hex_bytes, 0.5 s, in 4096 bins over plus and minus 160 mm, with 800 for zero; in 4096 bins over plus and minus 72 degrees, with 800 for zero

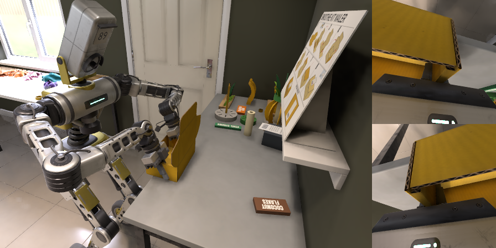R -65 566 635, 42 89 -16, 37 -1 93, 10. L 8 567 832, 42 89 -15, 34 0 94, 9. Base. Camera 1407, 1 47 88, 100 -2 0

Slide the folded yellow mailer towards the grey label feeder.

8118088278037F5801EC3800800800800800800F02800800800
